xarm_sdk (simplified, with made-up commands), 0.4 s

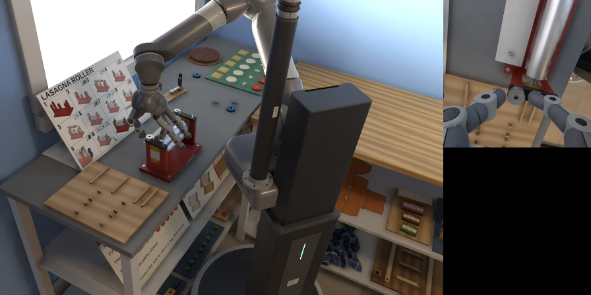R 284 389 1028, 1 2 -100, -61 -79 -2, 31, tips 0 -28 176, 30 125 157, 0 26 178, -30 124 157. Base. Camera -822 657 1870, 71 -35 -62, -38 -92 8
arm.set_servo_cartesian([283.7, 388.7, 1028.1, -178.9, 0.0, -37.9])
arm.set_gripper_position(171)
arm.move_thumb(0.0, -28.1, 176.0)
arm.move_index(30.3, 124.5, 156.8)
arm.move_middle(0.0, 25.8, 178.2)
arm.move_ring(-30.3, 124.3, 157.4)
base.move(0.0, 0.0, 0.0)

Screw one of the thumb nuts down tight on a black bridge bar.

arm.set_servo_cartesian([283.9, 388.5, 1028.0, -178.9, 0.0, -42.4])
arm.set_gripper_position(107)
arm.move_thumb(0.0, -21.9, 176.0)
arm.move_index(30.3, 124.1, 157.2)
arm.move_middle(0.0, 19.4, 178.1)
arm.move_ring(-30.3, 124.0, 157.5)
